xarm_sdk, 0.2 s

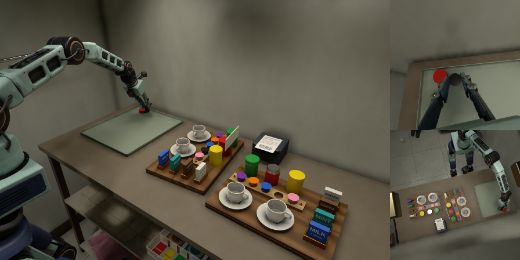R 802 250 848, 49 8 -87, 16 -99 0, 34. Base. Camera -111 -747 1424, 71 51 -49, 58 -81 -1
arm.set_servo_cartesian([802.4, 250.1, 847.5, -179.8, -30.0, 9.1])
arm.set_gripper_position(207)
base.move(0.0, 0.0, 0.0)

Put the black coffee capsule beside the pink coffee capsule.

arm.set_servo_cartesian([800.0, 244.6, 891.6, -179.8, -30.0, 8.6])
arm.set_gripper_position(196)
